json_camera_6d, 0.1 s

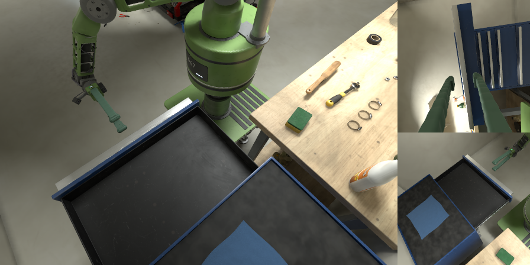R -329 -41 840, 64 68 -36, 1 47 88, 64. Camera 1638, -1 -47 -88
{"arm": {"position": [-0.329, -0.041, 0.840], "rotation": [-0.772, 0.564, -0.292, 0.007, 0.466, 0.885], "gripper": 0.064}}

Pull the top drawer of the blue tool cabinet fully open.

{"done": true}
